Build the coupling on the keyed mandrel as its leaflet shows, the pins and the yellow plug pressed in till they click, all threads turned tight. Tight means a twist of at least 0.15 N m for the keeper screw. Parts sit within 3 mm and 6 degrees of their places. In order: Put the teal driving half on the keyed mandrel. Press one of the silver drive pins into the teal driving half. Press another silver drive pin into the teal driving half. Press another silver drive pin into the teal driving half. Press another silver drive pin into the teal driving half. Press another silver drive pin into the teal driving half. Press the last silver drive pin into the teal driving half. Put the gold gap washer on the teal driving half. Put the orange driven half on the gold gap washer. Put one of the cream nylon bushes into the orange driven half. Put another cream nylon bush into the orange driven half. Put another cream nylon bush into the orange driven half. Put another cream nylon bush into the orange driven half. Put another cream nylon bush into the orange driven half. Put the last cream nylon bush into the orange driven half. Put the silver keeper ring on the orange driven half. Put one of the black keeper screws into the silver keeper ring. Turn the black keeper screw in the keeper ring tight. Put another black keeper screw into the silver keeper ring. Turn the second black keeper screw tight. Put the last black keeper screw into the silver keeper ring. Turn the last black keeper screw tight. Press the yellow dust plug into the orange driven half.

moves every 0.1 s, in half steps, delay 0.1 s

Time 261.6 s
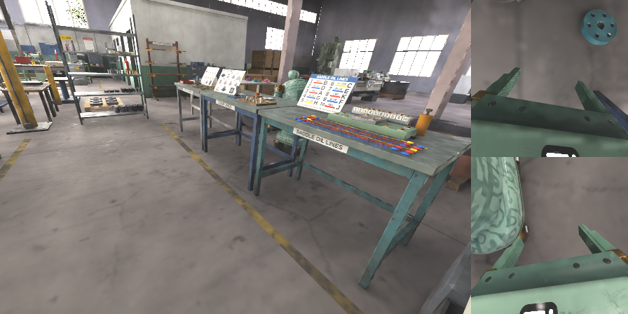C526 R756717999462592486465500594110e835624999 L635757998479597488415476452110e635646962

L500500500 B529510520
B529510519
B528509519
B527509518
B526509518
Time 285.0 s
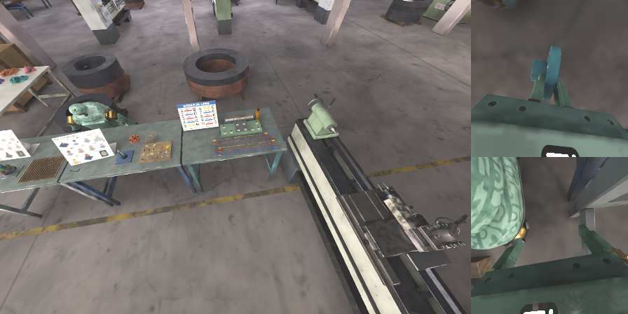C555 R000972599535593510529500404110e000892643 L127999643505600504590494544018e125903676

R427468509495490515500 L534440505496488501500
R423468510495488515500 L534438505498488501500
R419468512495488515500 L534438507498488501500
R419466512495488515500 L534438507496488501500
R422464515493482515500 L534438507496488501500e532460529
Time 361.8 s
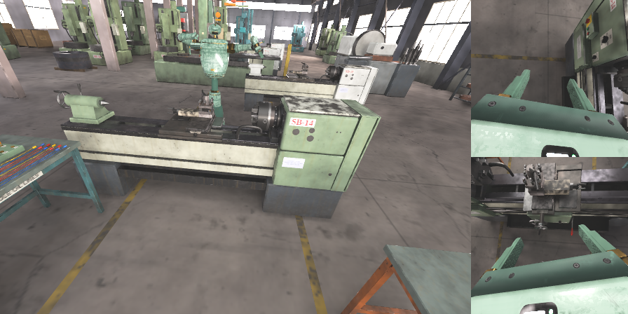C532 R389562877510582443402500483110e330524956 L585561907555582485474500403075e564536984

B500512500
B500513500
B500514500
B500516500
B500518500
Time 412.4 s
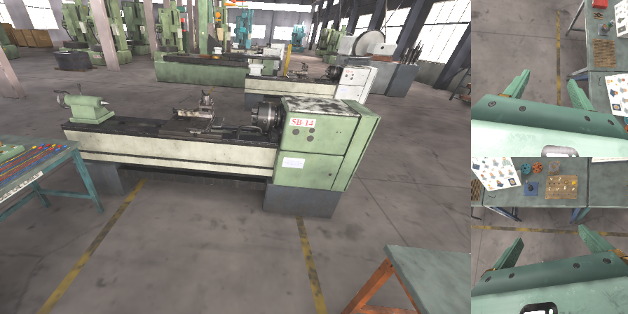C532 R231562270443582490483500598110e311524331 L260561074485582445403500526075e338536097

B520525499
B518523499
B517521500
B516520500
B515518499
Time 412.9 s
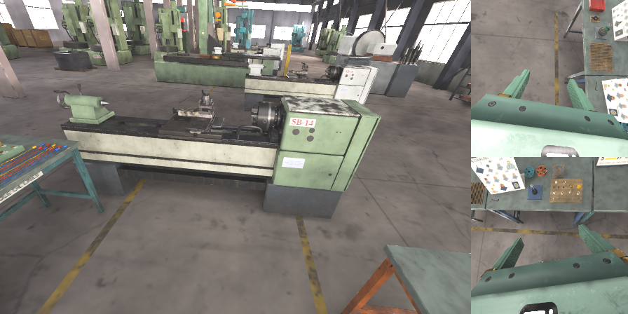C532 R220562259443582490483500598110e299524319 L249561063485582445403500526075e327536085

B514516499
B512515500
B510513500
B509511500
B508509500
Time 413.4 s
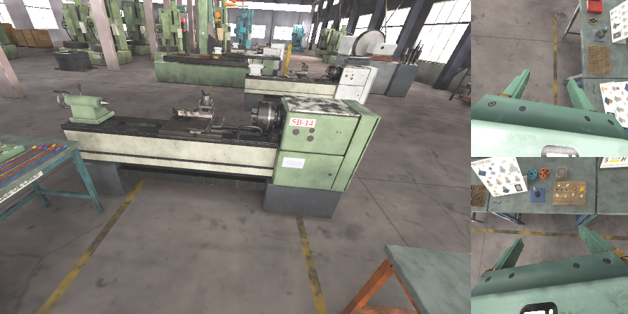C532 R212562252443582490483500599110e292524311 L241562055485582445404500526075e319536077

B506508500
B504506500
B503504500
hold
hold
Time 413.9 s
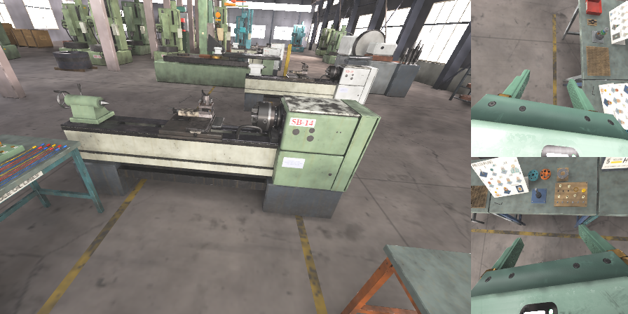C532 R209562249443582490483500599110e288524308 L238561052485582445404500526075e316536073

hold
R501500502
R500504500 L500506500
R500512500e502510499 L500514500e497520499
R502522499e502518499 L502522499e496534501
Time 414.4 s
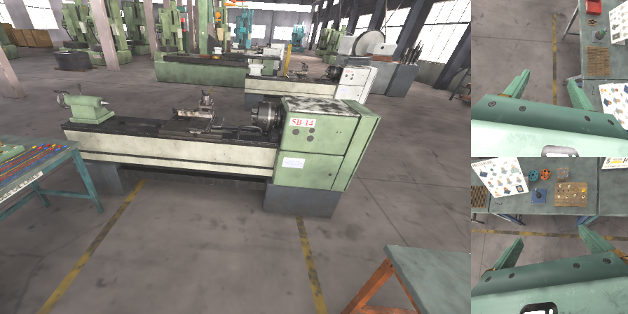C532 R210563249443582490483500599110e288525308 L238563052484582445404500526075e315537073

R502530499e502526499 L502530499e496542501
R500534500e500532500 L500534500e497544499
R501544502e500538500 L501544502e499548498
R501550502e501542502 L501550502e499552498
R501552502e498544501 L500552500e499554498
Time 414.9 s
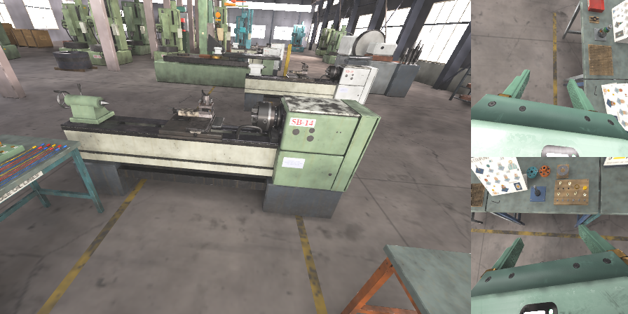C532 R210574249443582490483500599110e289534308 L238574052485582445404500526075e315550073

R500544500e498540501 L500544500e499546498
R502536499e500534500 L500536500e500540500
R503536501e500536500 L503536501e498542501
R501540502e500540500 L503540501e497546499
R500542500e498542501 L500542500e497548499
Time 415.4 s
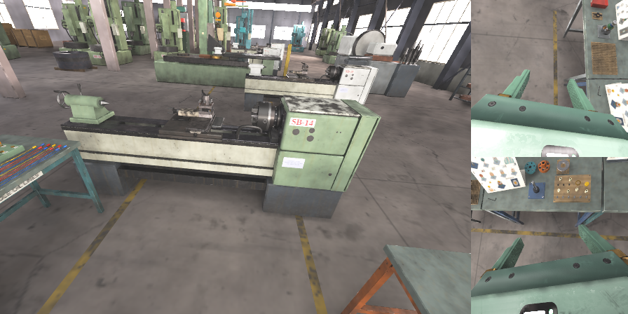C532 R210584249443582490483500599110e288542308 L238584052485582445404500526075e315560073

R500540500e498540501 L500540500e497544499
R500540500e498540501 L500542500e499544498
R501540502e498540501 L501540502e497544499
R501538502e498538501 L501538502e497544499
R500538500e498536501 L500538500e497542499
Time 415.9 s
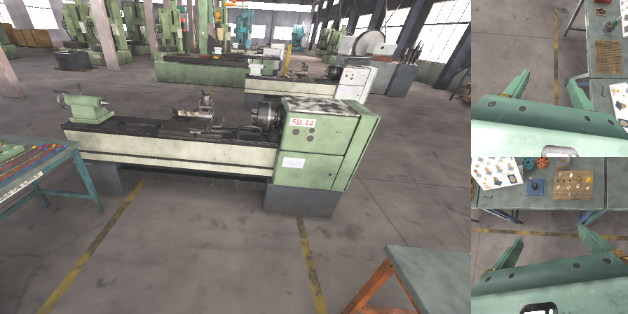C532 R209596249443582490483500599110e288553308 L238595052485582445404500526075e314572073

R502538499e497536499 L500540500e497542499
R502542499e498540501 L500542500e499544498
R501546502e497544502 L502544499e499548498
R501542502e497542502 L503542501e497548499
R500540500e497540502 L501542502e497546499
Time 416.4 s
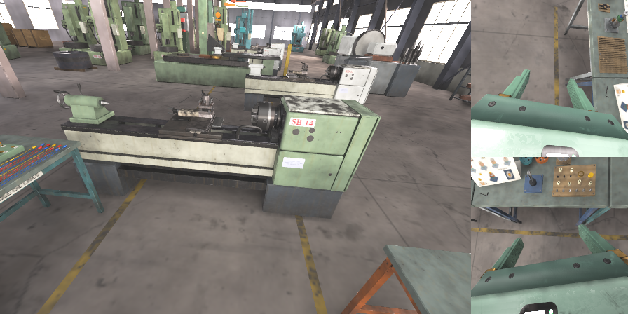C532 R209607249443582490483500599110e287564309 L238607052485582445404500526075e314584073

R500538500e496540501 L500538500e497544499
R500542500e497542502 L502542499e497546499
R503544501e495544503 L502542499e497548499
R501542502e495542503 L500542500e497546499
R500540500e495538503 L501542502e497544499
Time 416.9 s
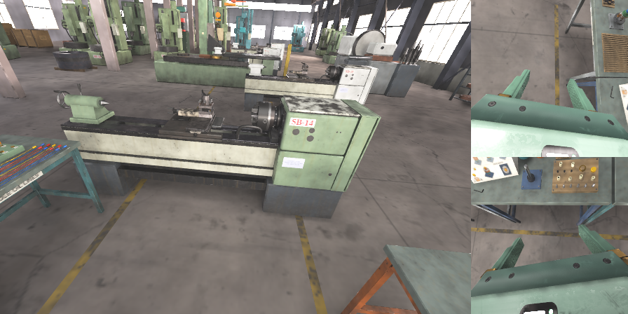C532 R209620249443582490483500599110e286578310 L238619052485582444404500526075e313599072

R500536500e497534502 L501536502e497540499
R501536502e497536502 L500538500e497542499
R503542501e495542503 L500540500e497548499
R503544501e493544504 L502544499e497550499
R500538500e495540503 L502540499e497548499
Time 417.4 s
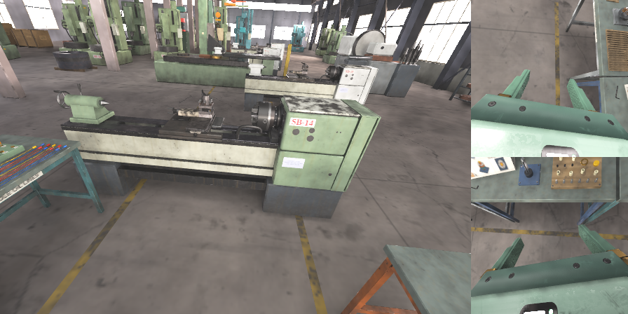C532 R210630249443582490483500599110e285586310 L238629052485582444404500526075e313609072

R500530500e495536503 L503532501e494546499
R503524501e497528502 L503522501e494536499
R503514501e498516501 L501514502e497522499
L503506501e500508500
Le502502499
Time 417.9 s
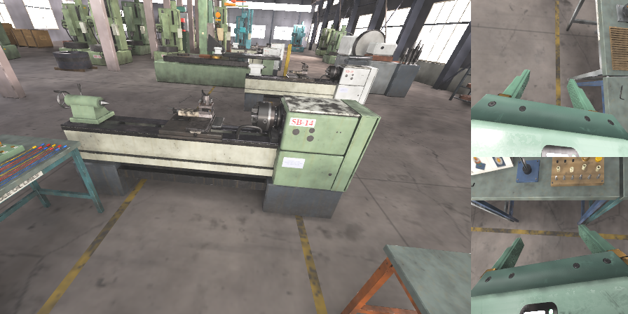C532 R209636249443582490483500599110e284594311 L238636052485582444404500526075e312619072

hold
hold
R507504503492512496500 L500504522503508493483
R514506507483528492500 L502506547506518487500
R523508513474544486500 L504506574507526481500
